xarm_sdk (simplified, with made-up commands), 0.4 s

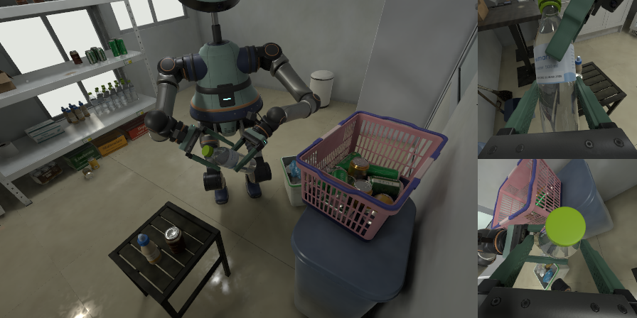R 555 -59 852, 21 79 -58, 35 -62 -71, 80. L 550 -36 810, 43 -80 -42, -88 -48 0, 57. Camera 1131 -57 1297, -77 6 -63, 15 98 -9
right.set_servo_cartesian([555.4, -58.6, 852.1, -129.5, -23.7, 3.5])
right.set_gripper_position(847)
left.set_servo_cartesian([550.2, -36.1, 809.9, -179.9, -65.1, -61.5])
left.set_gripper_position(602)

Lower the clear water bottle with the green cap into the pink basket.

right.set_servo_cartesian([548.7, -81.8, 871.0, -130.0, -24.3, 4.1])
left.set_servo_cartesian([595.6, 8.0, 820.0, -183.4, -64.6, -55.7])
left.set_gripper_position(546)
